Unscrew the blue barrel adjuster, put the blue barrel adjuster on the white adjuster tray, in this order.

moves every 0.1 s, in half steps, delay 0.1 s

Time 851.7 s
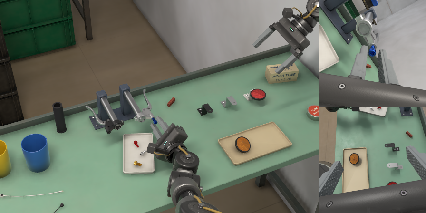C544 R580758578431568475452484586110e628672546 L496802553459505591566433534018e522769432

L500500500450506612500e501504502
L500500500451506609500e501504497
L500500500451506609500e501498502
L500500500449506610500e501496497
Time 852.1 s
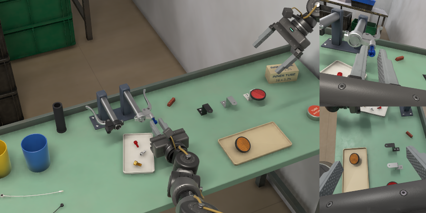C544 R580758578431568475452484586110e628672546 L496802553459505591591510541018e522770432

L500498500453506605500e500498500
L500498500470506569500
L500500500486502529500
hold
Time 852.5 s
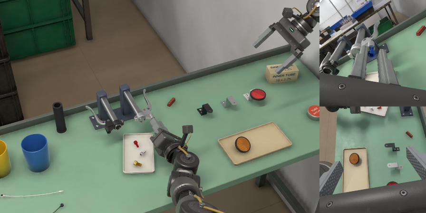C544 R580758578431568475452484586110e628673546 L495802553459505591563573525018e522769433

L502500499500500500481
hold
hold
hold
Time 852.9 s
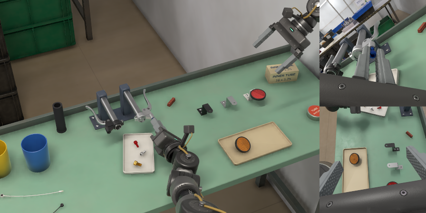C544 R580758578431568475452484586110e628673545 L495802553459505591561576524011e522768433

hold
hold
L503502501518498456500
L503502501538496414500
L503504501548496392500
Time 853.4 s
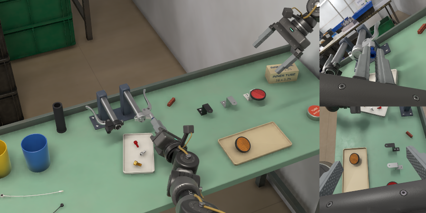C544 R580758578431568475452484586110e628673546 L495802553459505591568569527010e522770432

L503504501549496391500
L503504501550494388500
L503504501549494387500
L503504501550494386500
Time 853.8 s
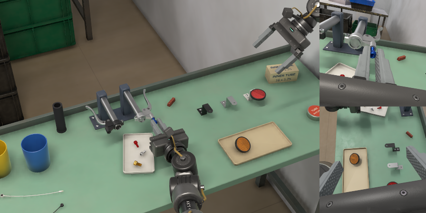C544 R580758577431568475452484586110e628673545 L495802553459505591591495541010e523783428

L503504501551494387500
L504502502550494388500
L504502502550494388500
L506502501550494388500
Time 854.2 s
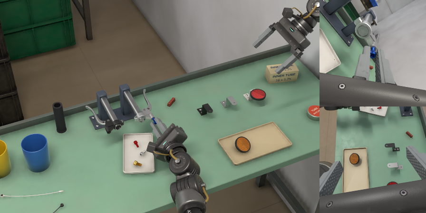C544 R580758577431568475452484586110e628673546 L495802553459505591548416526010e530799426

L506502501550494388500
L506502501549496387500
L504500502550496388500
L504500502550494388500
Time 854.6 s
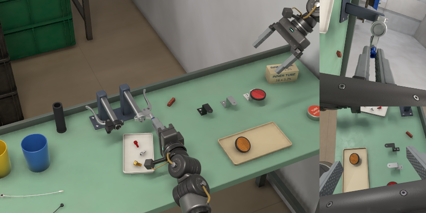C544 R580758578431568475452484586110e628673545 L495802553459505591474404493010e540809429

L504500502549494387500e545522520
L504500502550494388500e518508509
L504500502551494387500e501498502
L504500502551496387500e500500500
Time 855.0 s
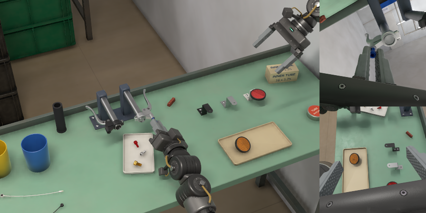C544 R580758578431568475452484586110e628672546 L495802553459505591422446468010e546812431

L504498502551496387500e501500502
L504498502550494388500e500500500
L503498501550494388500e496496498
L501498502551494390500e501498502
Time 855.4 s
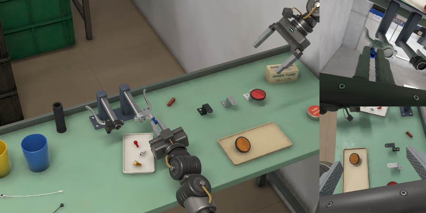C544 R580758578431568475452484586110e628673546 L495802553459505591413527459010e546812431

L501498502551494390500e501500502
L501500502551494390500e498500501
L501500502551494390500e497498499
L501500502551494390500e501498502
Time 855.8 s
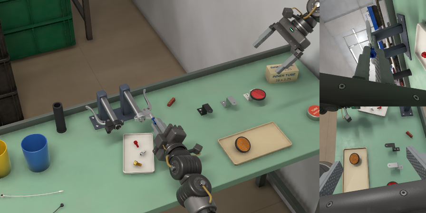C544 R581758578431568475452484586110e628673546 L496802553459505591461589477010e546812431

L500500500547496395500e500500500
L502500496536496417500e501504497
L503500493525498444500
L503502493512498472500
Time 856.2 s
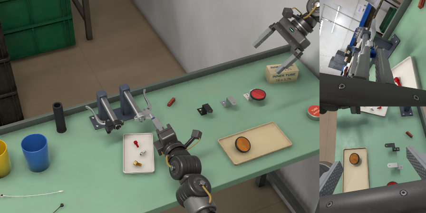C544 R580758578431568475452484586110e628673546 L496802553459505591529595507010e546812431

hold
hold
L500498500
hold
hold
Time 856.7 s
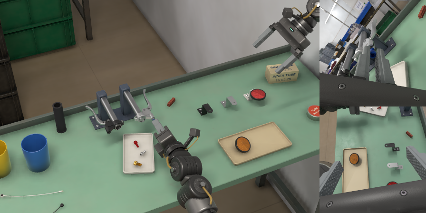C544 R580758578431568475452484586110e628673546 L496802552459505591540591513010e547813431

L503500491
L508500483497500507500
L507500485484502540500e475500474
L504498495467506576500e452480472
L499500498456506598500
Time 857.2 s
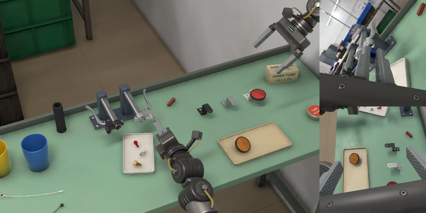C544 R580758578431568474452484586110e628672546 L497802550459505591531595509010e546815428

L500502500452506603500
L500500500454506602500e444454482
L500498500454506602500
L499500498454506602500
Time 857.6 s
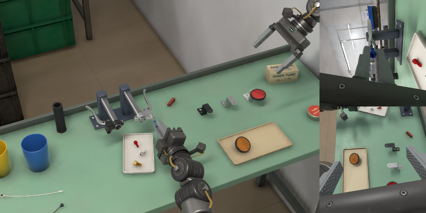C544 R580758578431568475452484586110e628673546 L497802550459505591463591479010e535807424

L500500500454506602500
L500500500454506602500e460440498
L500500500454506602500
L499500498452504603500
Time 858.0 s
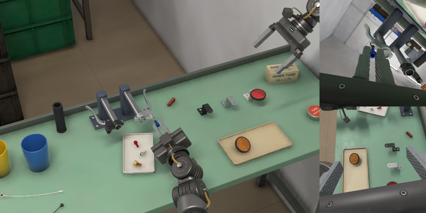C544 R580758578431568475452484586110e628673546 L497802550459505591415535460010e526797423

L500500500454506602500e475434510
L500500500454506602500
L500500500454506602500
L502500499454506602500e487430521
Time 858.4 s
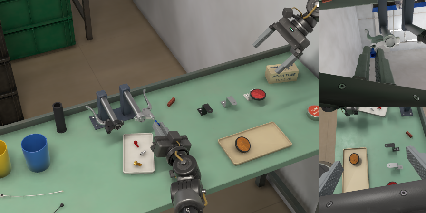C544 R580758578431568475452484586110e628672546 L497802550459505591416458465010e521784424

L500498500454506602500
L500500500454504602500
L500500500454504602500e504460519
L500500500454506602500e502480511
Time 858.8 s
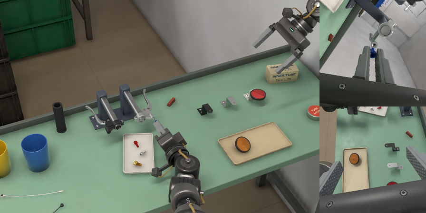C544 R580758578431568475452484586110e628673546 L497802550459505591466407490010e520771428

L500500500454506602500e501496502
L500500500454506602500e501498497
L502500499454506602500e499502498
L502498499455506604500e500500500
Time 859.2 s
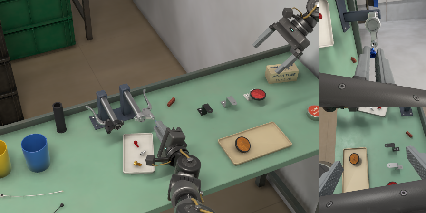C544 R580758578431568475452484586110e628672546 L497802550459505591535409521010e520768430

L500500500455506597500e500496500
L498508494461504563500
L495516489466502528500
L483526485467498505500
